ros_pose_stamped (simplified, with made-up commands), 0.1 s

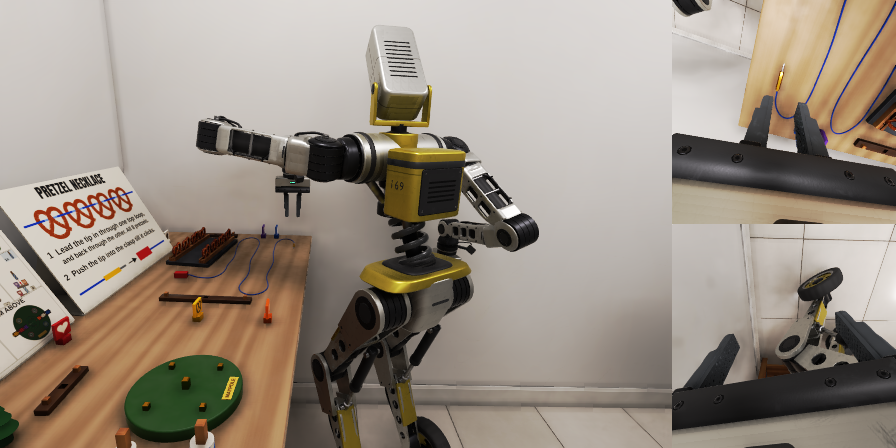R 80 -302 661, 0 -2 -100, -96 30 0, 110. L 372 143 901, 0 0 -100, 44 90 0, 26. Base. Camera -709 678 1208, 80 -53 -27, -54 -84 4
right_pose: {position: {x: 0.0797, y: -0.3024, z: 0.6607}, orientation: {x: 0.593, y: -0.805, z: 0.005, w: 0.006}}
right_gripper: {position: 0.1100}
left_pose: {position: {x: 0.3724, y: 0.1426, z: 0.9012}, orientation: {x: 0.226, y: 0.974, z: 0.002, w: 0.001}}
left_gripper: {position: 0.0259}
base: {forward: 0.0000, left: 0.0000, turn_left: 0.000}

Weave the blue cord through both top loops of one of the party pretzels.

right_pose: {position: {x: 0.0798, y: -0.3027, z: 0.6608}, orientation: {x: 0.593, y: -0.805, z: 0.005, w: 0.006}}
left_pose: {position: {x: 0.3667, y: 0.1396, z: 0.9012}, orientation: {x: 0.222, y: 0.975, z: 0.002, w: 0.001}}
